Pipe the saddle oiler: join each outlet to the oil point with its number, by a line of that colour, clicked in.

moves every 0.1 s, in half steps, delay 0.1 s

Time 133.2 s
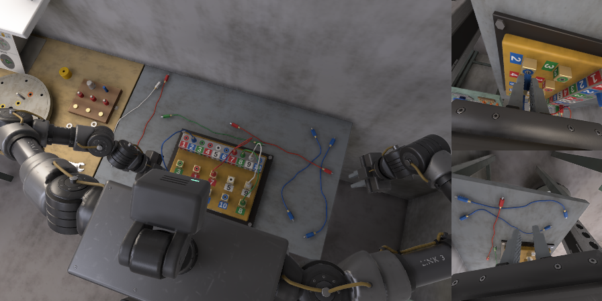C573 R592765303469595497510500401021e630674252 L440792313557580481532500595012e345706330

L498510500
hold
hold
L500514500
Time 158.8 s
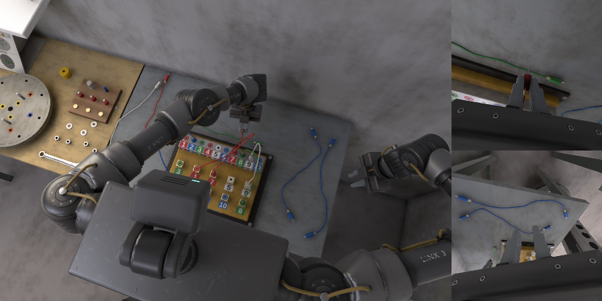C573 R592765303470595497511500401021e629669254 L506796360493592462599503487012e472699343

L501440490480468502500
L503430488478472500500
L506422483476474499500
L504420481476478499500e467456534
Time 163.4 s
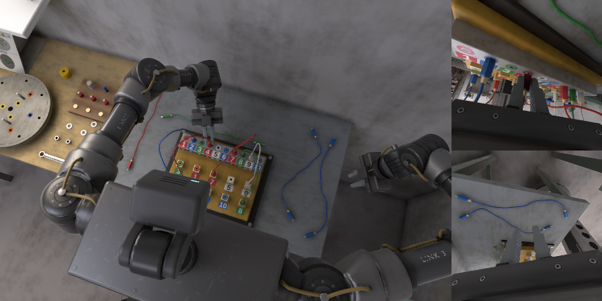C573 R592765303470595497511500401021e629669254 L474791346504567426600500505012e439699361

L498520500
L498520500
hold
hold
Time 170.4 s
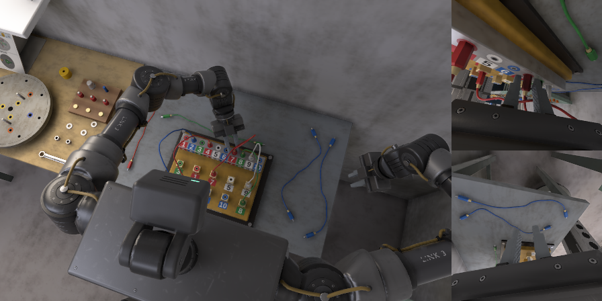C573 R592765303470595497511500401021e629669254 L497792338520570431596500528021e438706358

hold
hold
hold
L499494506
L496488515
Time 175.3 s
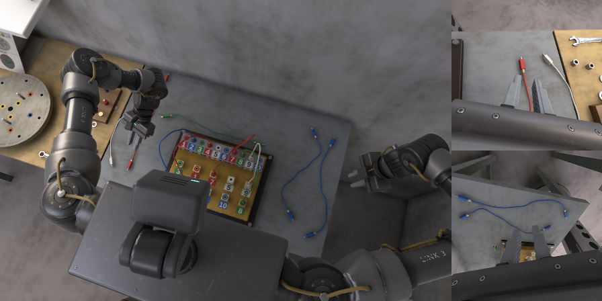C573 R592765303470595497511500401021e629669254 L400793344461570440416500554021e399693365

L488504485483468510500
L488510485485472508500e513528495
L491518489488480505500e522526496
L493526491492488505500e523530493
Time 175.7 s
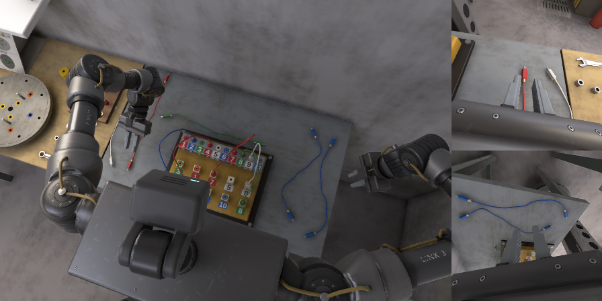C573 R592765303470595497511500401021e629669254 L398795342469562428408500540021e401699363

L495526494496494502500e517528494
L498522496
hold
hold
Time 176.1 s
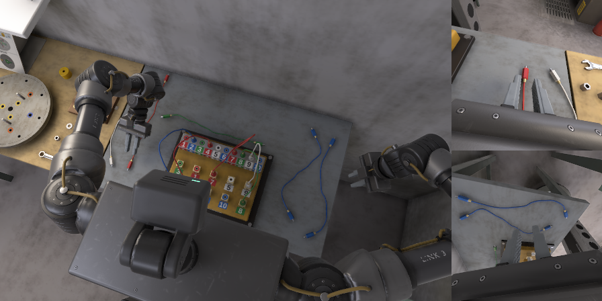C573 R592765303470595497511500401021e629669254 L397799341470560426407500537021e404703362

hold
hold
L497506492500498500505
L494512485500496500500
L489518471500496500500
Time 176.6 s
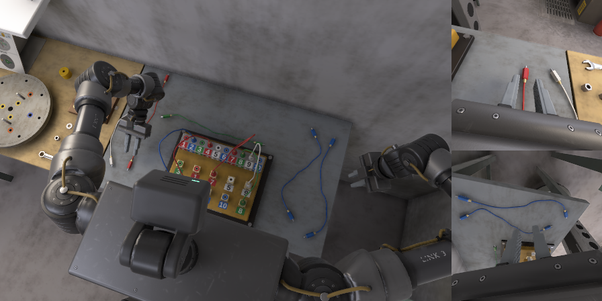C573 R592765303470595497511500401021e629669254 L397800339471560426407500536026e403704362

L486524465500496500500
L484528465500496500500
L487528471500496500500
L494526483
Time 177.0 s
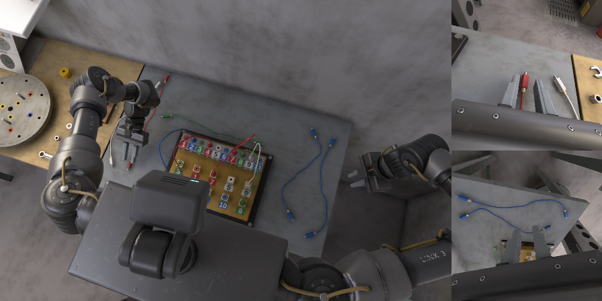C573 R592765303470595497511500401021e629669254 L394805333473560425406500533026e398708360

L497524490
L500520496
L500514498
L500508500
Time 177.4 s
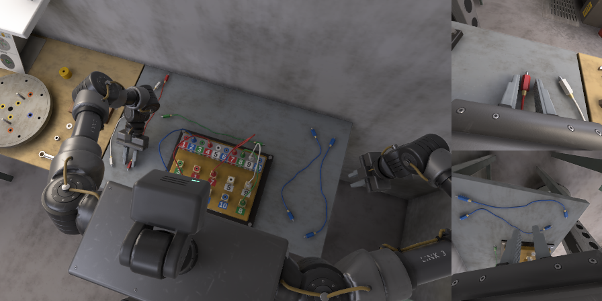C573 R592765303470595497511500401021e629669254 L393809331473560424406500533026e399711358

hold
hold
hold
L500506500502500500474
hold
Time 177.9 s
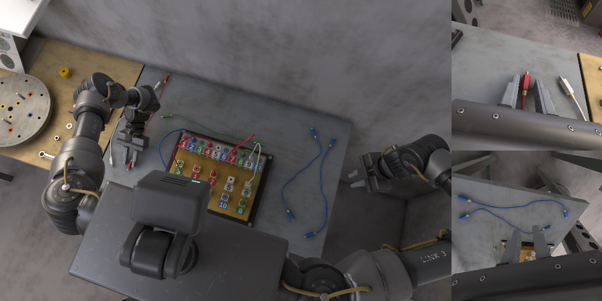C573 R592765303470595497511500401021e629669254 L393809331474560424406500533026e399712358

hold
hold
hold
hold
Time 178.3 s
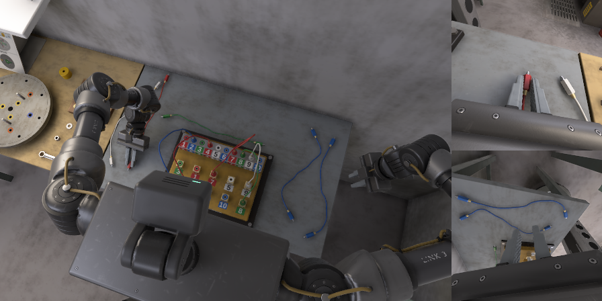C573 R592765303470595497511500401021e629669254 L394809331474560424406500533013e399712358

hold
hold
L496496500
L496486500
L498470502502500498500
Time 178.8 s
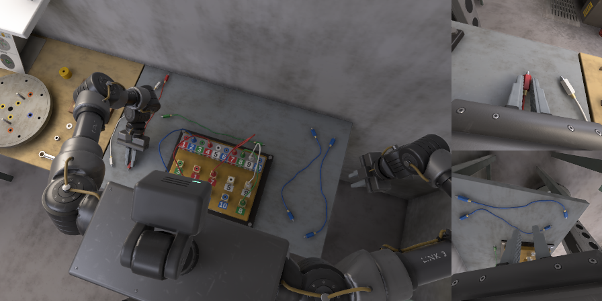C573 R592765303470595497511500401021e629669254 L394809331474560425406500533013e398710359

L502462502504502498500
L510462503512506497500
L515470506519512494500
L519480512525516489500e464450506
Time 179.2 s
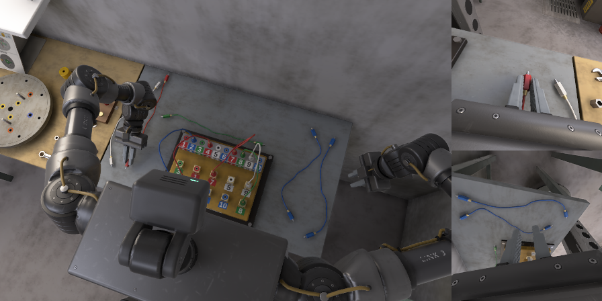C573 R592765303470595497511500401021e629669254 L395801332472567431407499537013e390701360

L524490514529516485500
L526494513530518483500e457472495
L523494512530518483500e453482489
L524494514532518482500
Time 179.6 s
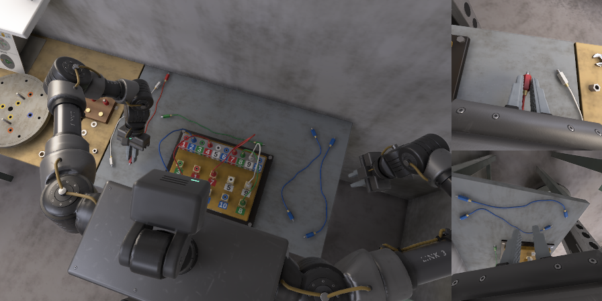C573 R592765303470595497511500401021e629669254 L400799335473583451413500549013e382695360

L524494514530518483500
L526494513528520481500
L526494513528520479500e460498482
L526494513528518477500e453502477
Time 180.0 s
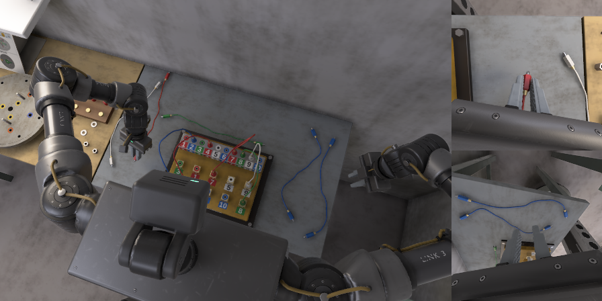C573 R592765303470595497511500401021e629669254 L405798338480594473420500561013e375692357

L524494514528518477500
L524494514528520477500
L524494514525520475500
L528492515523518475500
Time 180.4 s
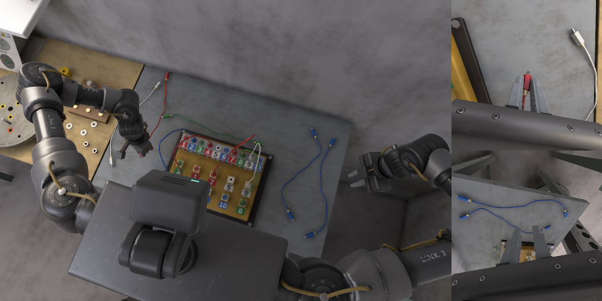C573 R592765303470595497511500401021e629669254 L410797341494600494430500571013e365691353

L530490519523516473500
L535486522523516471500
L539482524523516471500
L545476527523516469500
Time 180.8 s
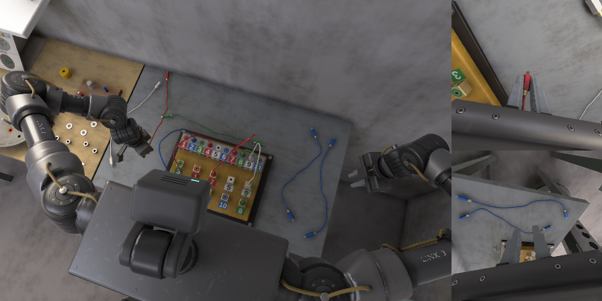C573 R592765303470595497511500401021e629669254 L417794345513599510438500579013e355691346

L549472529523516469500
L561466526523516467500
L572462518521516468500
L581462509519516468500
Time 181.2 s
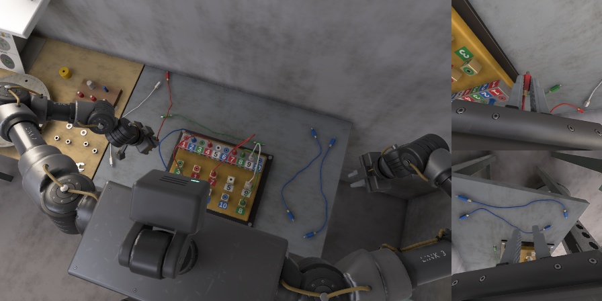C573 R592765303470595497511500401021e629669254 L428789350533592521447500585013e349692339

L587464505517514470500e506518499
L579480506514510476500
L567496509508508483500
L547514511503506490500
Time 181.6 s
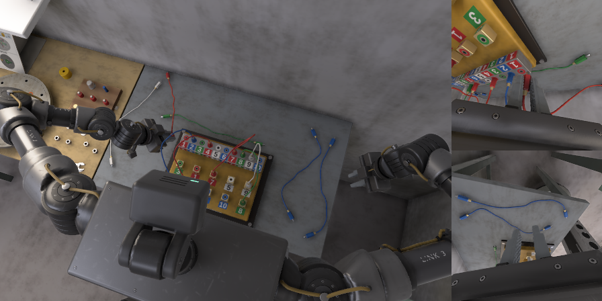C573 R592765303470595497511500401021e629669254 L444783351551582527454499589013e352697340

L533524510
L521524508
L513516505
L506508501
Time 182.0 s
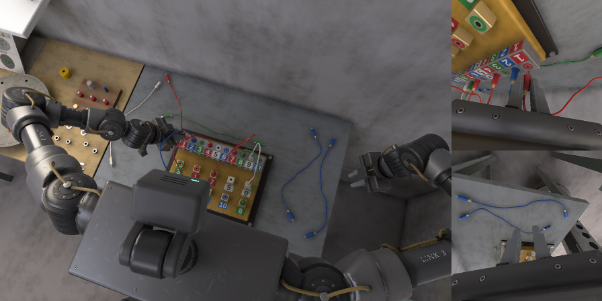C573 R592765303470595497511500401021e629669254 L451787354554580526456500590013e356701343

L502502500502500500500
hold
hold
hold
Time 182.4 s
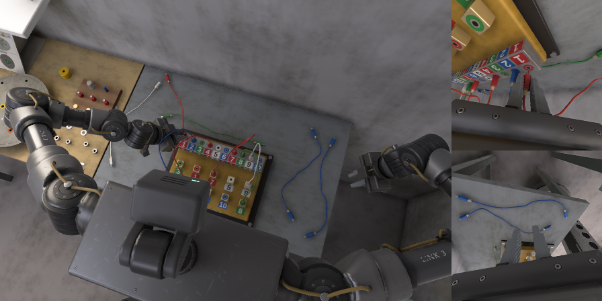C573 R592765303470595497511500401021e629669254 L451788354554580527456500590013e356702343

L498504498
L498510498
L498512498
L500512500
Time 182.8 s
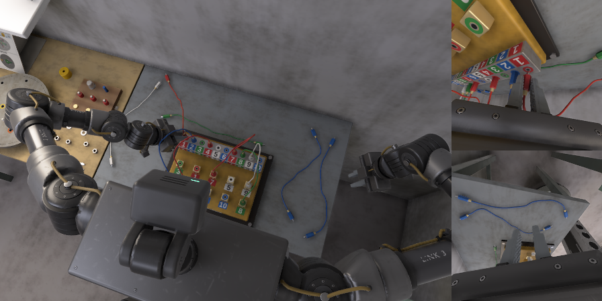C573 R592765303470595497511500401021e629669254 L451790353554580527456500590013e356703342

L500514500
L500516500
hold
hold
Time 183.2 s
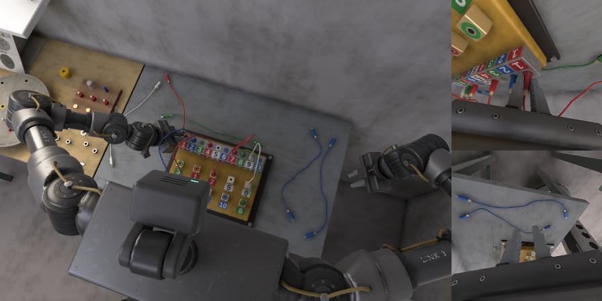C573 R592765303470595497511500401021e629669254 L451791353555579527456500590013e356704342

hold
L498512500
L498518500
L498522500
L498522500
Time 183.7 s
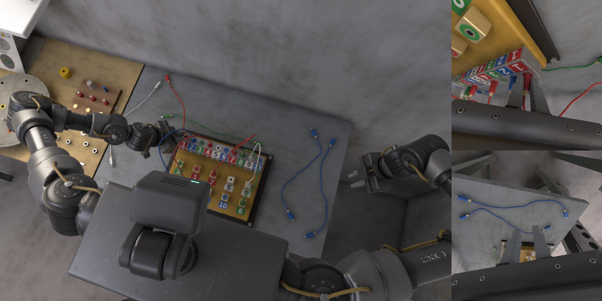C573 R592765303470595497511500401021e629669254 L451792353555579527456500590013e357705341

L498520500
hold
hold
L498508500
L498498500e505490510
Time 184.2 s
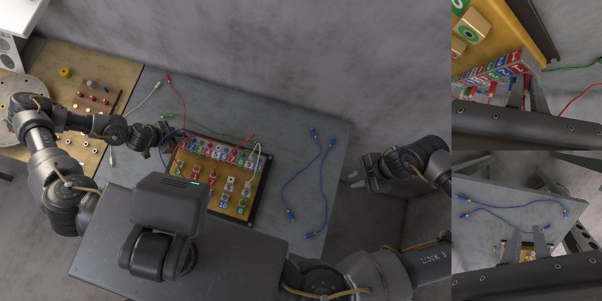C573 R592765303470595497511500401021e629669254 L451792353555579527456500590013e357705341

L498496500
hold
hold
hold
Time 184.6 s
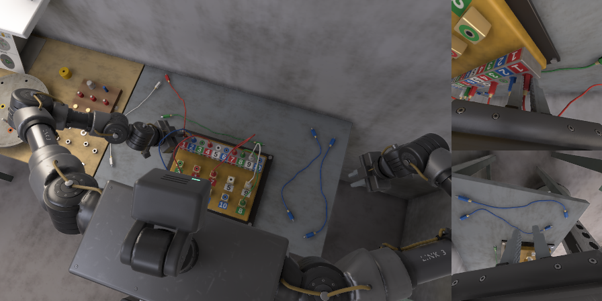C573 R592765303470595497511500401021e629669254 L451792353554580526456500590013e357704343

hold
L498498500500500500510
L498500500500500500508
hold
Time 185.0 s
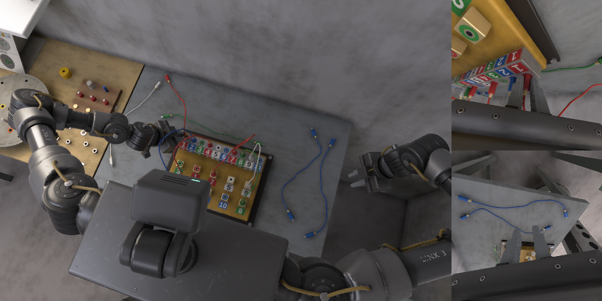C573 R592765303470595497511500401021e629669254 L451792354554580527456500590023e357704343

L500502500
hold
hold
hold
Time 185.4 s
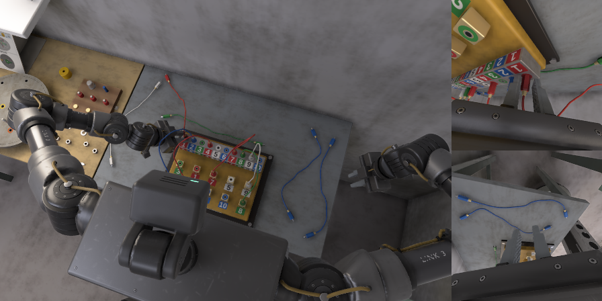C573 R592765303470595497511500401021e629669254 L451792354554580527456500590021e357704343

hold
hold
L496492496
L491484495
L485472494
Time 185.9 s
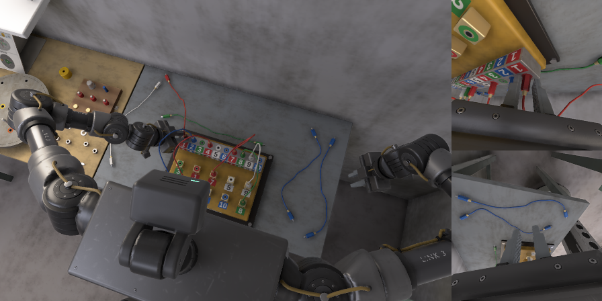C573 R592765303470595497511500401021e629669254 L450791353554580527456500590021e356703342

L479462490
L471456493498502502500
L468458501498504504500
L465470526497510508500
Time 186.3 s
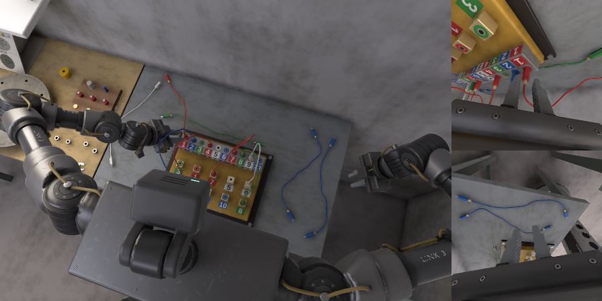C573 R592765303470595497511500401021e629669254 L445782352553581526457500590021e350696340

L463486548493518513500
L458498575492524519500
L455504589488526521500
L453502602486528524500e541454546
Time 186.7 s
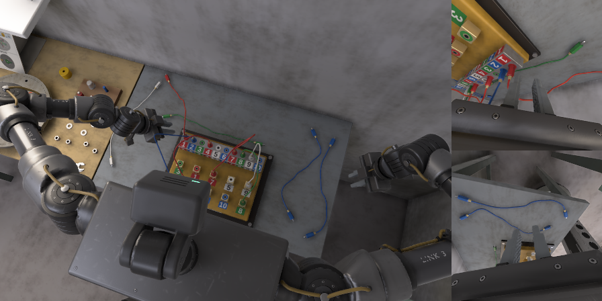C573 R592765303470595497511500401021e629669254 L437782365546587518471496596021e352689343

L452508598485530526500
L454514597491530527500
L458516593495530527500
L463516586497530526500
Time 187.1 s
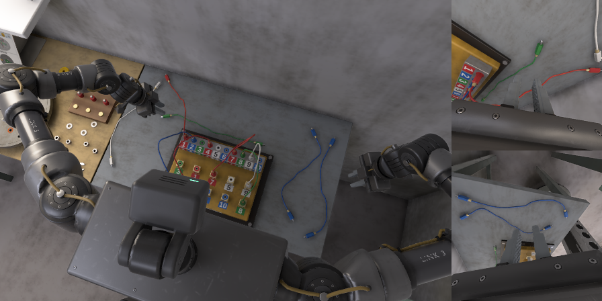C573 R592765303470595497511500401021e629669254 L428784383533594504489499599021e363683353

L472514571499528526500
L484510552501528528500
L494508535503528530500
L502504522505526530500
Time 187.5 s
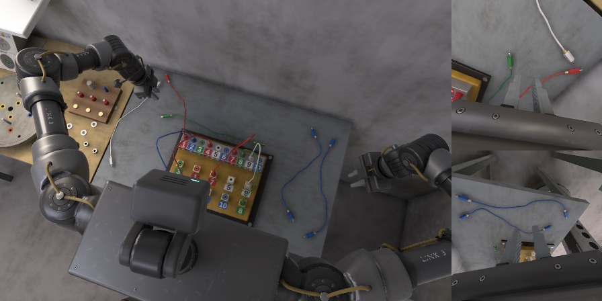C573 R592765303470595497511500401021e629669254 L422786397515599498510500600021e379682361

L506504515507526529500
L507504511507528527500e571490523
L507504511507528527500
L507502513509526527500
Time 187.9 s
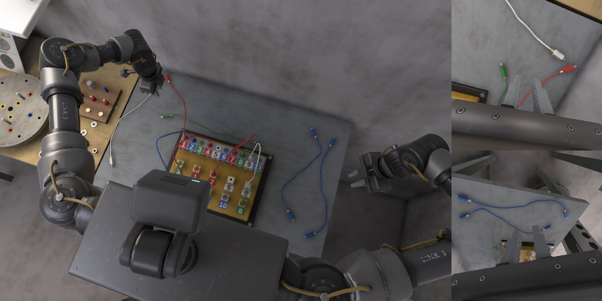C573 R592765303470595497511500401021e629669254 L424787400495600501529500596021e394680366

L507502513511526527500e549512507
L509502513513526527500e543520503
L509504511513526525500e543522503
L509504511515528525500e545514503
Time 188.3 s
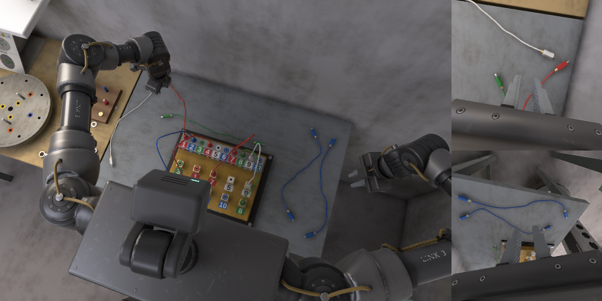C573 R592765303470595497511500401021e629669254 L425788403478597512546500589021e403683367

L507504513515528525500
L508506517517526524500
L508506521518526522500e536520498
L509506523518526520500e530526497
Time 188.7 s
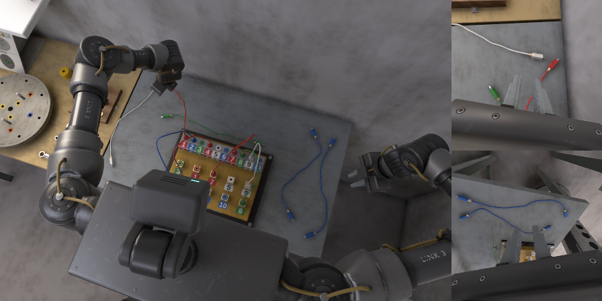C573 R592765303470595497511500401021e629669254 L427789407464588530565500576021e412686367

L509508525520526520500e528526495
L507508527522526520500e523532493
L507508527522526520500e517534492
L507508525522526518500e509538491
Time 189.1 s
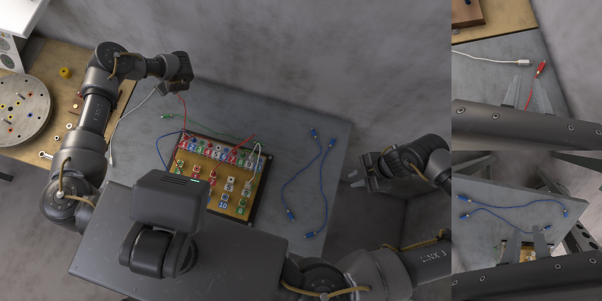C573 R592765303470595497511500401021e629669254 L429790412460579547576500565021e417692366

L509508525524526516500e505536491
L509512525522524514500e499538490
L507518523519522512500e495540488
L502524518515516508500e493538489
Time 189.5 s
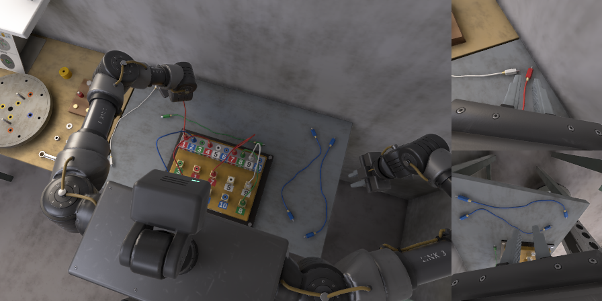C573 R592765303470595497511500401021e629669254 L431793418462564567587501549021e417700364

L501530510511510505500e493534489
L501528506e495526490
L500520504502502500500
L500510502
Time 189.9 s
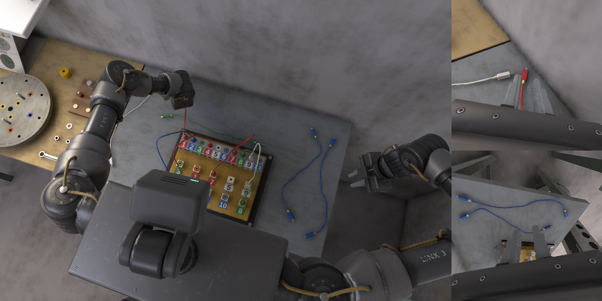C573 R592765303470595497511500401021e629669254 L431798419464560571589500545021e417705362

hold
hold
L493508509500500500505
L486516522500502500500e492510497
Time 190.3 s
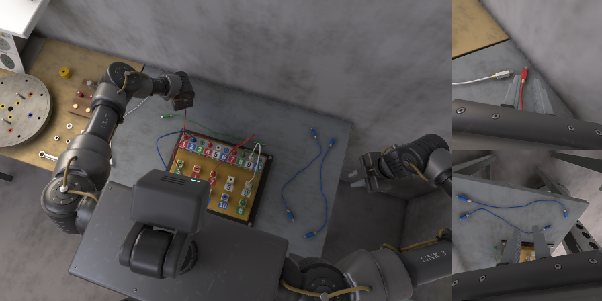C573 R592765303470595497511500401021e629669254 L431799419464560572590500544021e417706362

L481526532e487518493
L478532539500502498500e487526489
L483534530e493530487
L490532517502502500500e500528486
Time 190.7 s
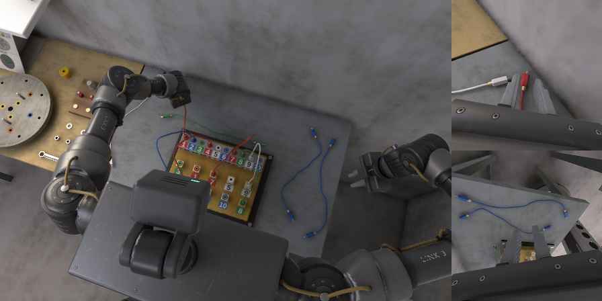C573 R592765303470595497511500401021e629669254 L427805426465560572590500544026e415711360

L497526506
L498520502500502500500
hold
L500504500
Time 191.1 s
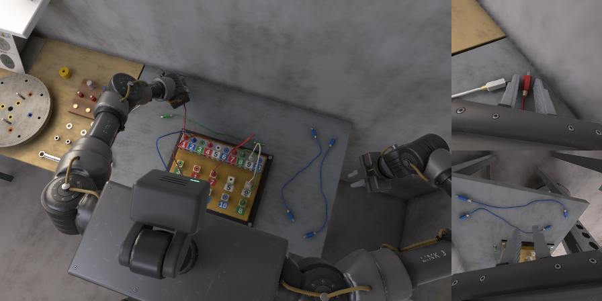C573 R592765303470595497511500401021e629669254 L426809428466560572590500543026e416714358

hold
hold
L500504500500500500474
hold
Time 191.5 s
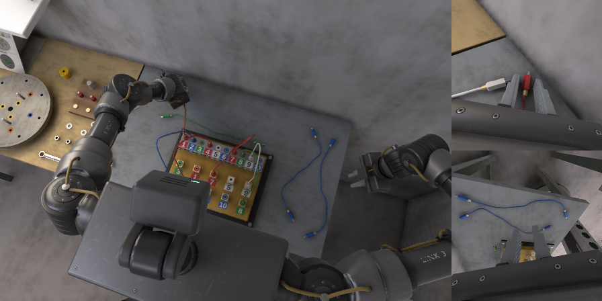C573 R592765303470595497511500401021e629669254 L426809428466560573590500543026e416714358

hold
hold
hold
hold
hold
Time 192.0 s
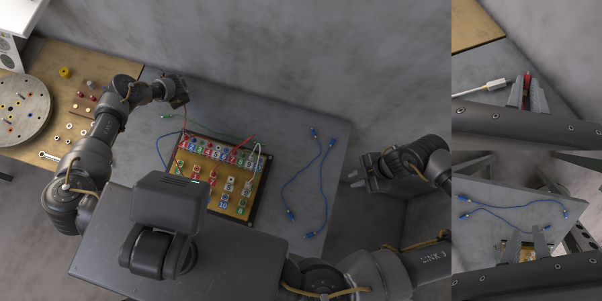C573 R592765303470595497511500401021e629669254 L426809428466559573590500543013e416714358

hold
L500496502
L500486502
L502466498498502498500
L507454489496504498500
L518446480491510495500
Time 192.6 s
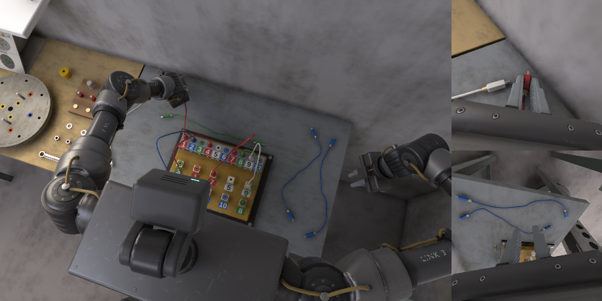C573 R592765304470595497511500401021e629669254 L426805427467561572591500542013e412709361

L529448467485516494500
L537450456479522492500
L545456449473526493500
L548456444471528493500
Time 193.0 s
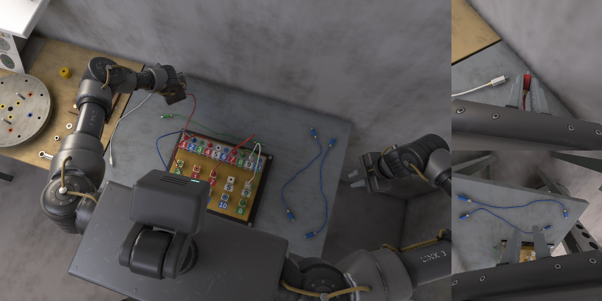C573 R592765303470595497511500401021e629669254 L433795420479570568595500530013e403696364

L550456442471530495500e475440511
L550458442471530495500e485446508
L550458442472530497500e489448507
L550456442472528499500
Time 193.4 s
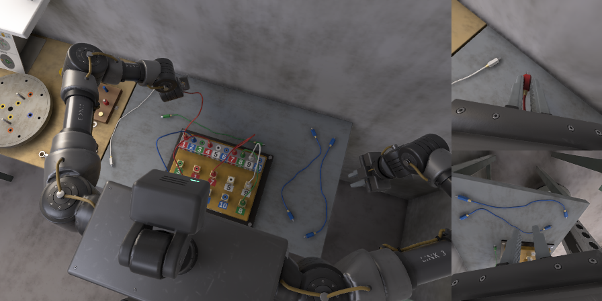C573 R592765303470595497511500401021e629669254 L444785407496584554600500507013e399685366

L550456442470528501500
L550458442470528501500
L550458442470530503500
L550456440470530503500
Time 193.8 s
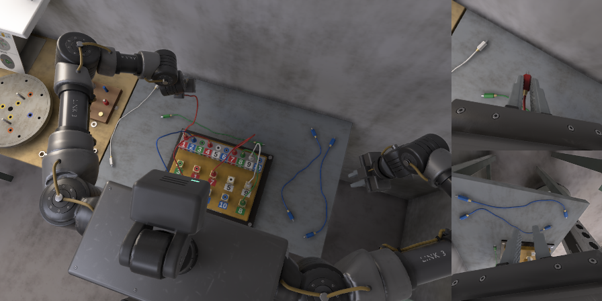C573 R592765303470595497511500401021e629669254 L453777396504592538599500489013e400676367

L550456442472528505500
Re500498500 L550456442473528507500e545458505
L550458442473528509500
L546462441473528511500
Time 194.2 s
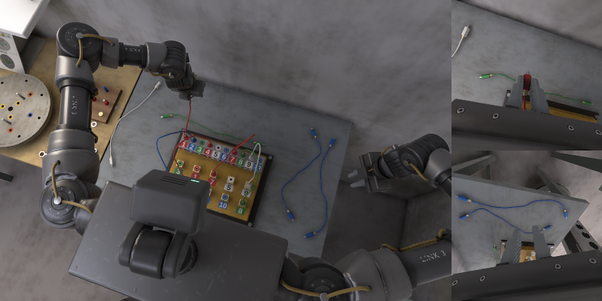C573 R592765303470595497511500401021e629668254 L465767383505599516594500467013e408668368

L543466437473528511500
L537474434473528513500
L531484432473528515500
L526490429474528517500
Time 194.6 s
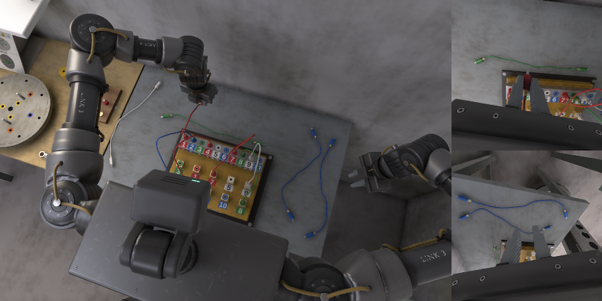C573 R592765303470595497511500401021e629668254 L472762371499600499587500450013e421664368

L524494427476526517500
L524496425476526519500e577492488
L522496425476526519500e590480478
L522494427478526520500e594484474
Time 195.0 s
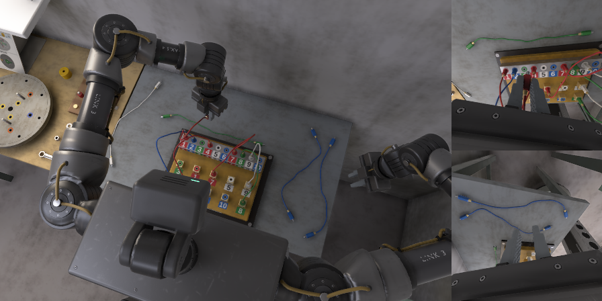C573 R592765303470595497511500401021e629668254 L477760356485597483576500435013e437662365

L520498427480526520500e591500470
L512508428480526522500e591510466
L501520434482526522500e585508465
L481540440486524520500e565528471
